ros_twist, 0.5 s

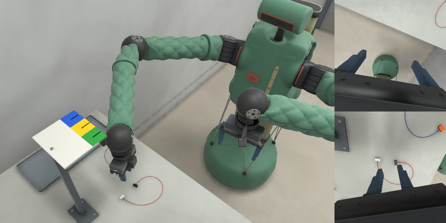R 954 -246 109, -1 0 -100, -97 -22 1, 34. L 741 74 257, 0 0 -100, 0 -100 0, 110. Camera 1325 153 983, -59 -36 -72, -53 85 2

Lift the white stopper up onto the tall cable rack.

right_twist: {linear: {x: 0.077, y: 0.001, z: -0.080}, angular: {x: 0.00, y: 0.00, z: -0.59}}
right_gripper: {position: 0.034}
left_twist: {linear: {x: 0.000, y: 0.001, z: 0.000}, angular: {x: 0.00, y: 0.00, z: 0.00}}
left_gripper: {position: 0.110}
